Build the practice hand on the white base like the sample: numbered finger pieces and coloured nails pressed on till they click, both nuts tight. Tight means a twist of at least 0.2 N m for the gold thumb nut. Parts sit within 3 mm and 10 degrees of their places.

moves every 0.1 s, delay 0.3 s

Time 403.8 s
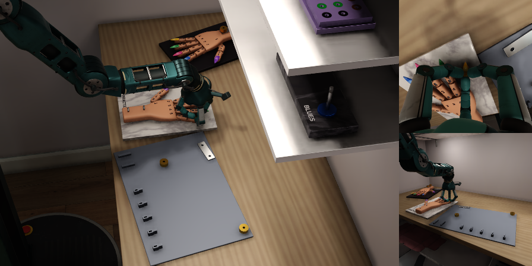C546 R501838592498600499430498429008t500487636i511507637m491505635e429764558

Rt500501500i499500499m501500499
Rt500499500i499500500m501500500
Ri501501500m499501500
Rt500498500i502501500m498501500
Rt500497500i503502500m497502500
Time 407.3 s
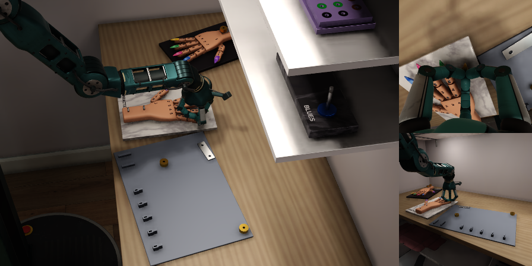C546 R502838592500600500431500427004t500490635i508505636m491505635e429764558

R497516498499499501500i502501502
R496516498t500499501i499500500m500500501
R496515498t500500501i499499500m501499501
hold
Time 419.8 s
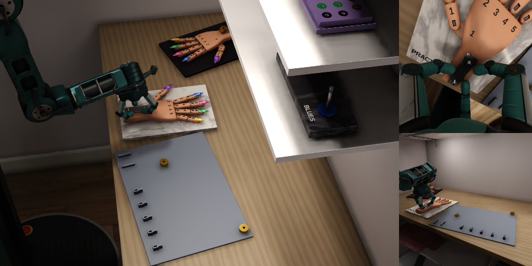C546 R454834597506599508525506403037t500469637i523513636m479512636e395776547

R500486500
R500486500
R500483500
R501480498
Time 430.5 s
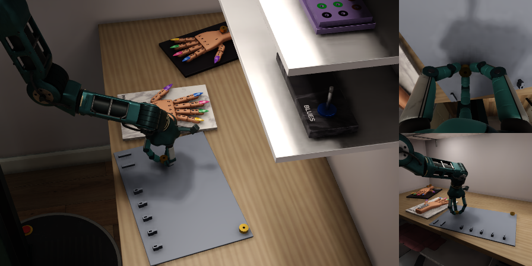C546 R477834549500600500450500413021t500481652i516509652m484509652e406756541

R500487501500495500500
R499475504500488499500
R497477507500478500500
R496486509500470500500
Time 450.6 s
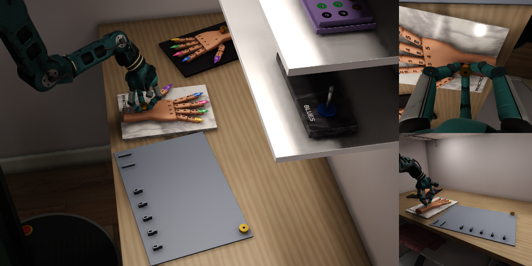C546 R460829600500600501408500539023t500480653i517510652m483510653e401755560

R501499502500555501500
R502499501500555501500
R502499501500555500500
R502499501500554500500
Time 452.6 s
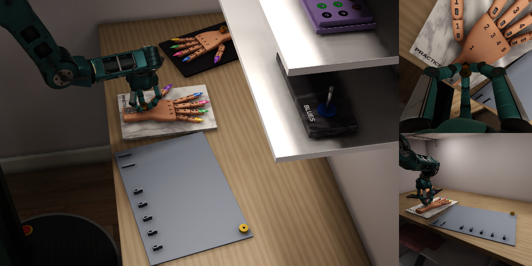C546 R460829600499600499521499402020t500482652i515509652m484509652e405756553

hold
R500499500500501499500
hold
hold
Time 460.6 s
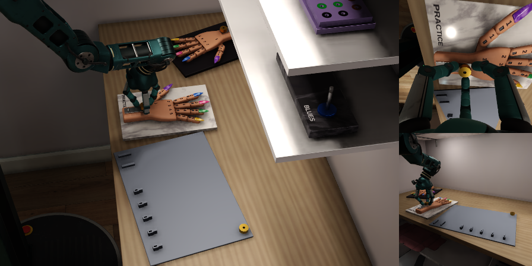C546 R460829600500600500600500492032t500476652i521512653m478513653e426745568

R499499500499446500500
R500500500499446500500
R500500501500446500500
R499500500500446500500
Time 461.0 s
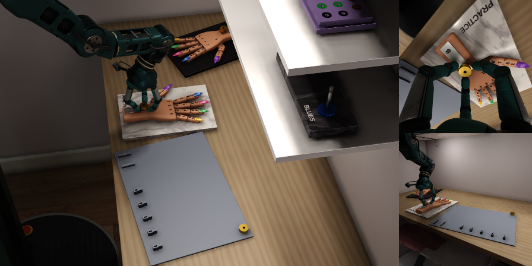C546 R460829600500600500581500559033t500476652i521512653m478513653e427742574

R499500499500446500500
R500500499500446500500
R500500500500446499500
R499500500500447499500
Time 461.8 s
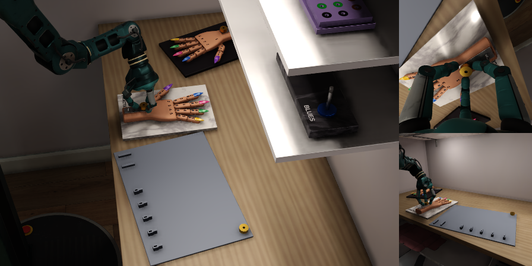C546 R460829600500600500436500577033t500476652i521512653m478513653e407753566

R500500500501451500500
R500501499501455500500
R500501499500466499500t500505500i495497500m505497500
R501500500500482499500
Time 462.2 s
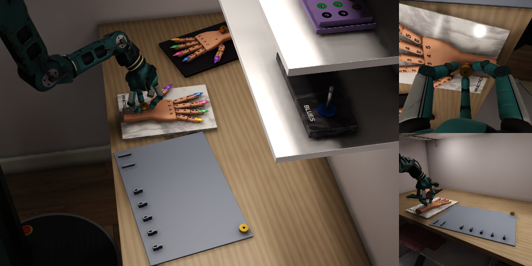C546 R460829600499600499400499497033t500476652i521512653m478513653e396757553

R500500500500503500500i495497499
R500500500500526501500t500505500i495497499m505497499
R500500500500540500500t500502500i495497499m501499499
R500500500500548499500t500502499i497498499m503498499
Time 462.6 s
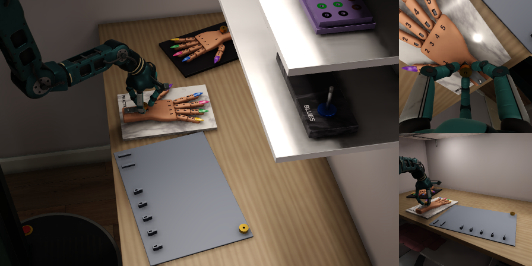C546 R460829600500600500409500458026t500479652i519511653m481511653e395758550

R500500500500553500500t500505497i492495496m508495496
R500500501500555500500t500510495i488493493m514492493
R501500501499555500500t500510495i487492492m515491492
R501499501499555500500
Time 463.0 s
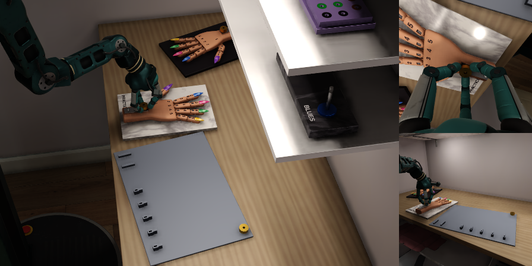C546 R460829599500600500402500519022t500481653i516509653m483510653e399756557

R501499501500555500500
R501499501500555501500
R502499501500555501500m514492493
R502499501500555501500
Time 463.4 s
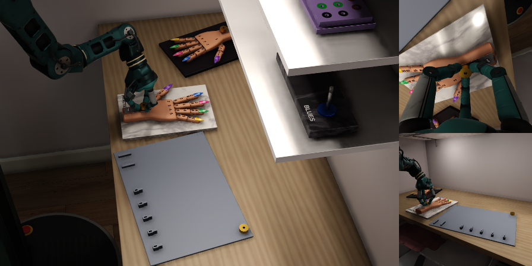C546 R459829600501600500447500585020t500482652i515509652m484509652e409751568

R502499501500555501500
R502499500500555501500
R502498500500556501500
R502498500500556500500
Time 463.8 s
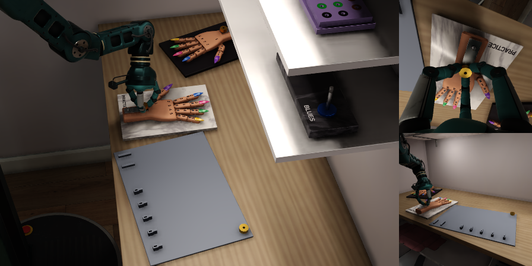C546 R459829600501600500526500597020t500482652i515509652m484509652e421744575

R502499500501555500500
R502499499501555500500
R502498499501555500500
R501499499501556500500
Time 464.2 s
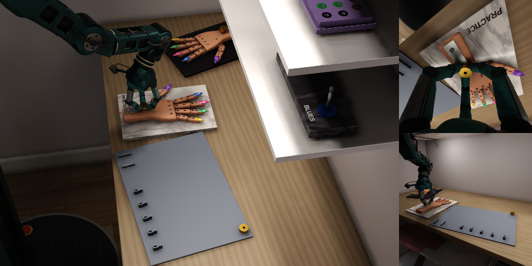C546 R459829600501600499588500547020t500482652i515509652m484509652e427743572

R501499499502556500500
R501499499502555500500
R501499499501555500500
R501499499501555500500
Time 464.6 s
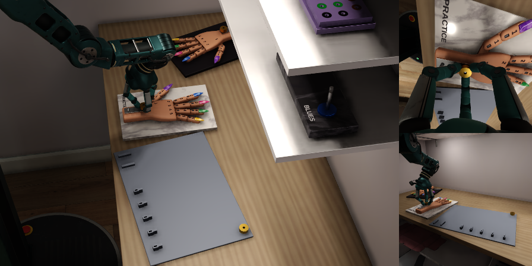C546 R460829600500600499594500467020t500482652i515509652m484509652e421749563

R500499499501556499500
R500498499501556499500
R500498499501551499500
R500498500501532499500
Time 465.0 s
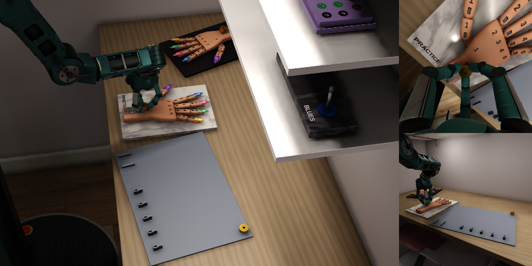C546 R460829600499600499550500413020t500482652i515509652m484509652e412753556

R500498500501512499500
hold
hold
R500498500500499499500t500507497i490495495m511494495
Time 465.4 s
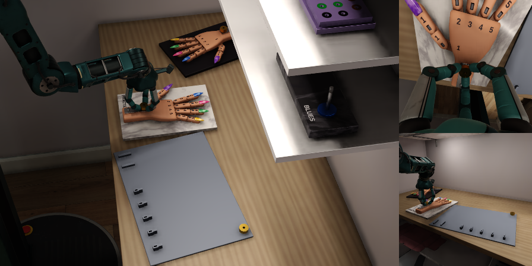C546 R460829600499600500482500402020t500482652i515509652m484509652e401757551

R500498500500495499500t500502499i497498498m504498498
R500499500500478500500t500499500i501500500m499500500
R500499500500460500500t500499500i501501500
R500499500501452500500t500498500i501501500m499501500
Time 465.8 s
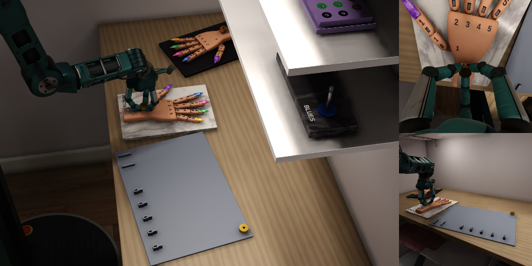C546 R460829600500600500483500401020t500482652i515509652m484509652e401757551

R500500499500451500500t500498500i502501500m498501500
R501500500500451500500t500497500i503502500m497502500
R500500501500451501500
R500499501500451501500
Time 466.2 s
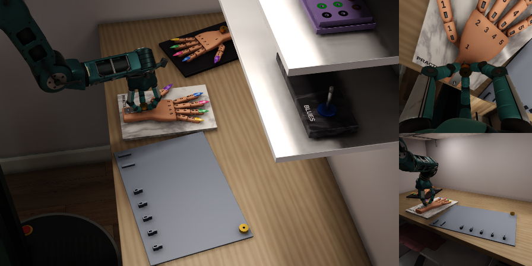C546 R460829600500600500540500408025t500479652i517510652m482510653e411754555

R500499500500450500500t500499500i502501500
R500500500500451500500t500499500
R500500500499451500500
R500499501499451500500t500499500
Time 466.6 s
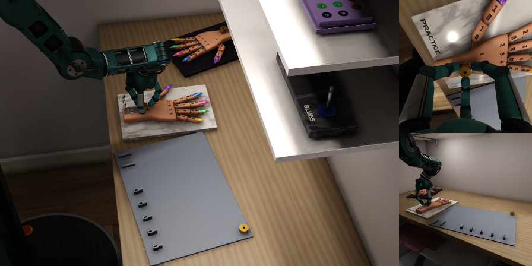C546 R460829600500600500592500460030t500477652i520511652m479512653e423748563

R500499501500454501500t500502500i498499500m503498499
R500500501500470501500t500504500i496498500m505497499
R500500500500488500500
Rt500504500i496498500m504498500
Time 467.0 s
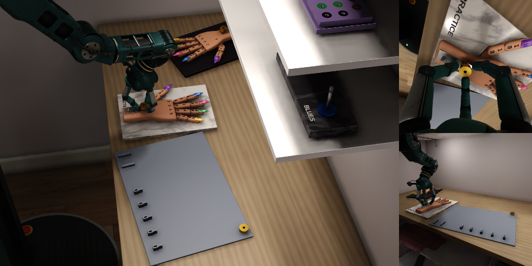C546 R460829600500600500595500532032t500476652i521512652m479512653e428742572

R500500499500504500500t500504500i496498500m504498500
R500500500500522500500t500499500i496498500m499500500
R500500500500542500500t500505498i493496497m507496497
R500500500500552500500t500516492i481489488m520488488
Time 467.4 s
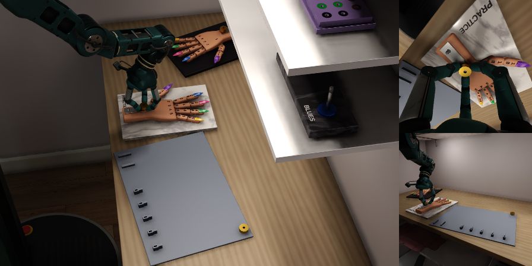C546 R460829600500600500587500549023t500480652i517510652m483510652e428742573

R500500500500553500500t500526485i471483478m531482477
R500500500500553500500t500528483i469482475m533481473
R500499500500553500500t500527484m532481474
R500499501501553499500i470483476
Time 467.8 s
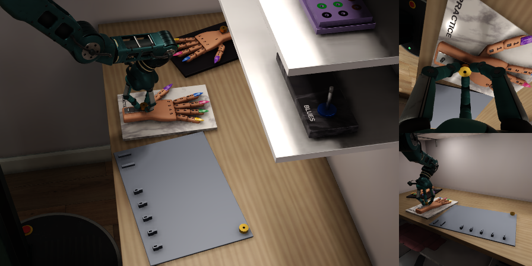C546 R460829600500600500599500489020t500481652i515509652m485509652e424746565

R500499501501553499500m531481475
R501499501500553500500t500526485
R501499501500553500500
R501499501500553499500
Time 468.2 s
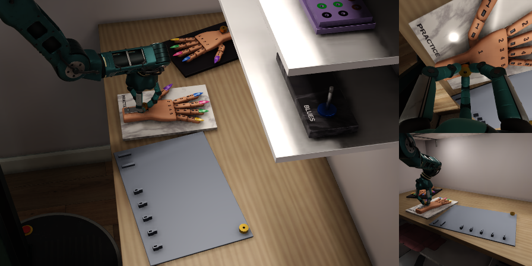C546 R460829599500600500562500421018t500482651i515508651m485508651e412753556

R501499500500552499500
R501499500500548499500
R501499500500545499500
R501499500500534499500
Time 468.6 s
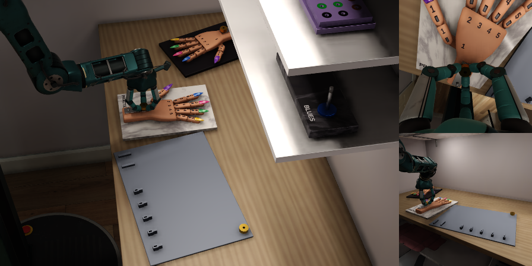C546 R459829600499600500496500400018t500482651i515508651m485508651e403756552

R501499500501516499500
hold
R501498499500501500500
hold
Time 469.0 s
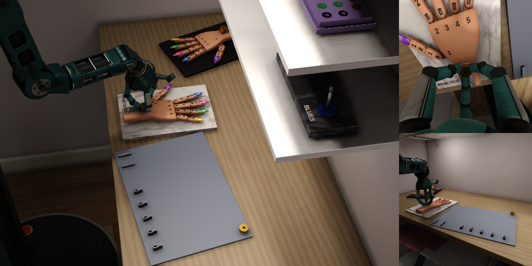C546 R459829600500600500436500423018t500483651i515509651m486508651e395758549

hold
R500500500
hold
Rt500524485i468482475
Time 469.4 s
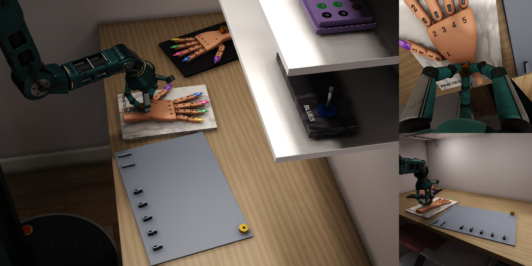C546 R459829600500600500435500424018t500483651i515509651m486508651e395758549

hold
hold
R500500500
hold
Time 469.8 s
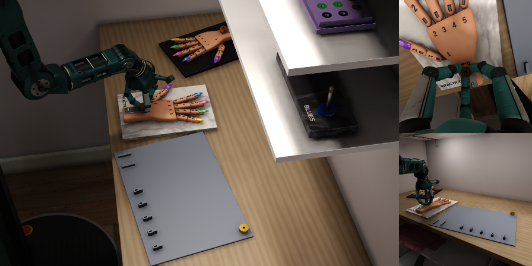C546 R459829600500600500435501424018t500483651i516509651m486508651e395758549

hold
Rt500517491i476486485m523486485
Rt500505498i492496497m507496497
Rt500499500i501500500m499500500
Rt500499500
Rt500499499i501501499m499501499
Rt500498499i501501499m499501499
Rt500497500i502501500m497501500
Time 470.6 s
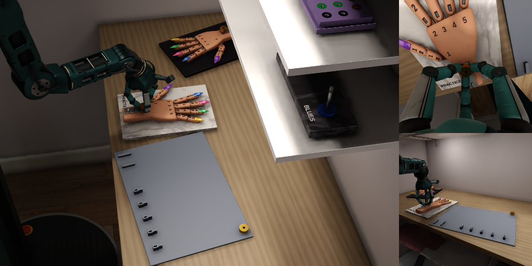C546 R459829600500600500435500424021t500482652i517510652m485509652e395758549

Rt500497500i502501500
Rt500499500i502501500m497501500
Rt500498501m497502501
Rt500498501i502501501
Rt500498501m498501501
hold
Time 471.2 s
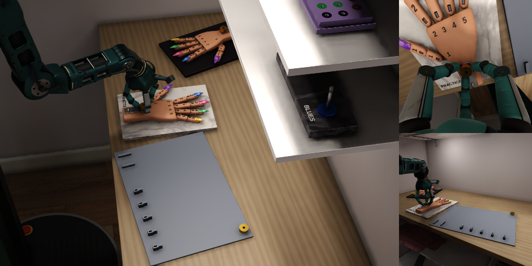C546 R459829600500600500435500424029t500478651i520512652m481511651e395758549

R500500500500496500500
R500499499500481500500
R501499499500466500500
R502499500500456500500
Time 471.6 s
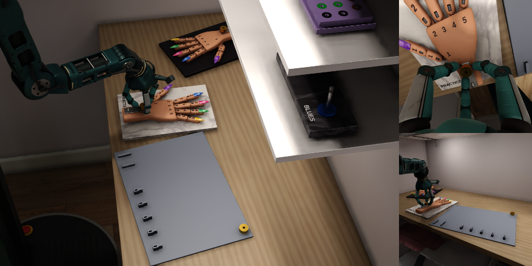C546 R459829600500600500435500424033t500476652i521512653m479512652e395758549

R502499500500451500500
R502499500500448500500
R501500500500448500500
R501500500500448500500
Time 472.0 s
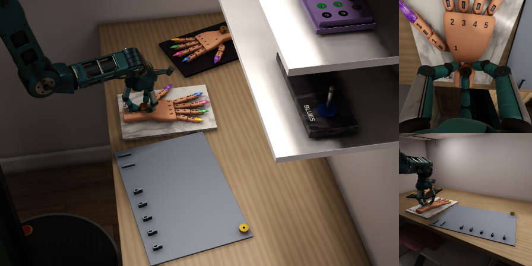C546 R459829600500600500492500400033t500476652i522512653m479512652e402757551

R500500500500448501500
R500500500500448501500
R500499500500448500500
R501499500500448500500
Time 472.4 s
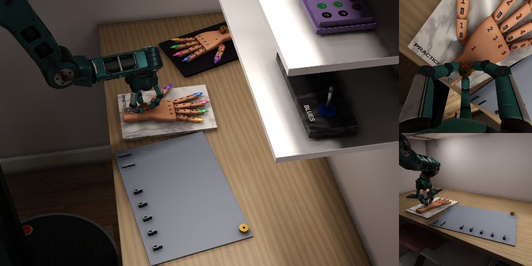C546 R460829600500600500565500424033t500476652i522512653m479512652e415752557

R500500501499448500500
R500500501499448500500
R500500500500447500500
R500499500500459501500t500504500i495497500m504498500
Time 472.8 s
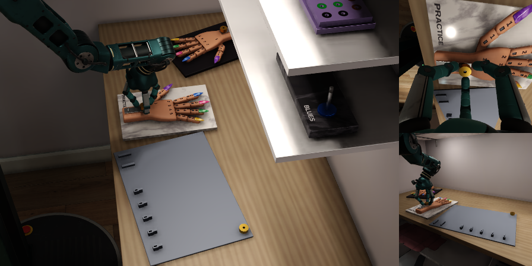C546 R460829600500600500600500492033t500476652i522512653m479512652e425746567

R499499501500479501500
Rt500504500m504498500
Rt500504500i495497500m504498500
R501500499500512499500t500504500i495497500m504498500
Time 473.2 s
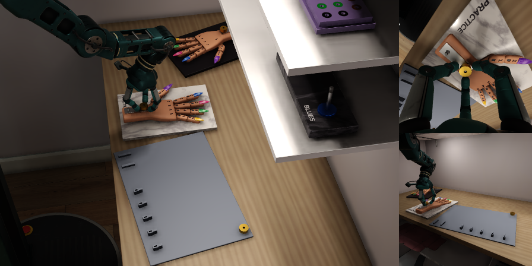C546 R460829600499600500588501547029t500477652i520511653m480512652e428742573

R501500500500533499500t500499500i499500499m504497500
R500501500500548500500t500505497i492495495m507496496
R500501499500553500500t500516492i480488487m519489488
R500500500500553500500t500522489i476486484m525486483
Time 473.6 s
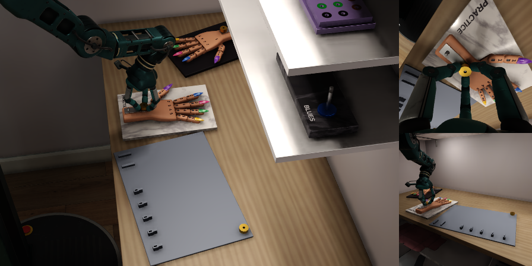C546 R460829600500600500596500528022t500480653i516509653m484509653e427743571

R500499499500553500500t500522488i475485483m525485482
R500499499501554500500t500523487i473484481m529483479
R500499498501554500500t500525485i471483477m532481475
R499499498500553500500t500525485i469482476m534480473
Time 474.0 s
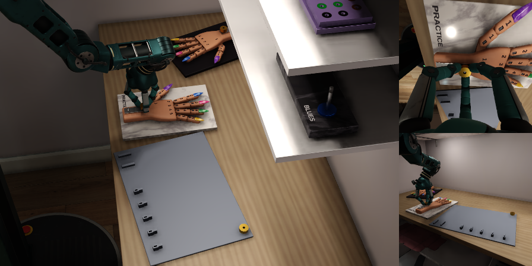C546 R460829600500600499588500452019t500482651i514508651m484509652e421749562

R499499499500554499500m533480473
R499499501500554499500t500527484i470483477m531481475
R500499502500554499500
R500499502500552499500m530482476
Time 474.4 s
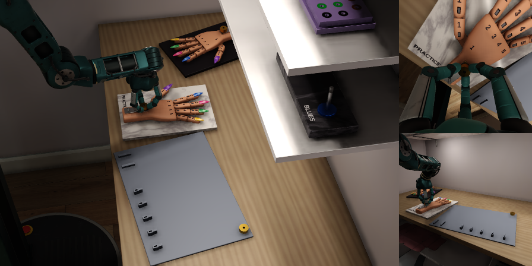C546 R460829599499600500537500407018t500481652i513508651m486508652e411754556

R502500500500548499500t500527484i467480475m529482477
R499500499500542499500t500524486i468481475m532480475
R499500500500527499500i468481475m533480474
Rt500526485i469482476m531481475
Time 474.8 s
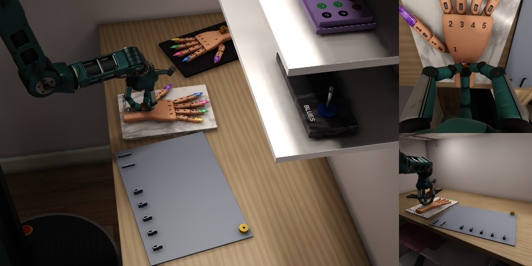C546 R460829600499600500454500411018t500484650i515508652m484509652e397757550

Ri470482476m530481475
Ri469481476m530481476
R501501501500500500500i469481476m530481476
Ri469481476m530481476
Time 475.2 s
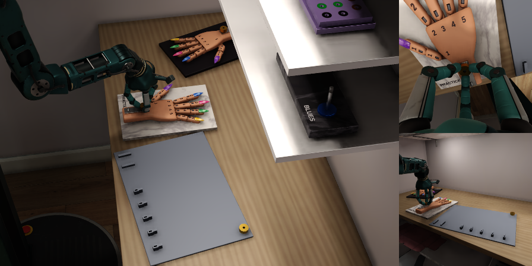C546 R459829599500600501435500424018t500481651i514508652m486508651e395758549

Ri469481476m530481476
Ri469481476m530481476
Rt500523487i473483480m526483480
Rt500510496i488492494m512492494
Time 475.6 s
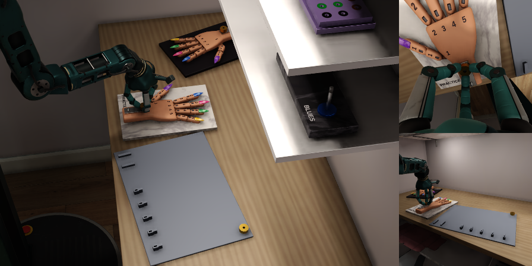C546 R459829599500600501436501423018t500481651i514508652m486508651e395758549

Rt500499500i500500501m500500501
Rt500499500i501500500m499500500
R501501500t500498500i500500499m499501499
Rt500498500i500500499m499501499
Rt500496500i502501499m497502499
hold
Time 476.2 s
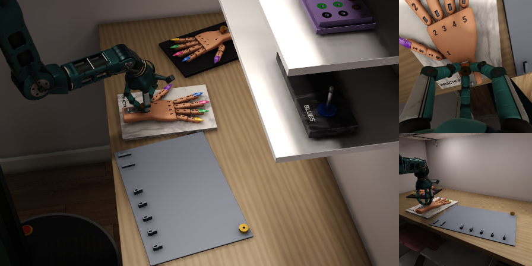C546 R459829600499600501435501424022t500480652i517510653m484509653e395758549

Rt500499500m498501500
Ri503502500m498501500
Rt500500501m498501501
Rt500499501m498501501
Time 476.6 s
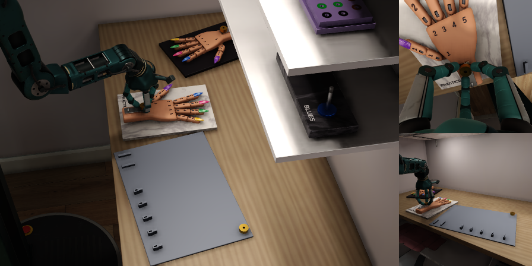C546 R459829600499600501435500424028t500476652i518511652m481511651e395758549

Rm498501501
Rt500499500
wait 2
R500495500
R501489500500501499500
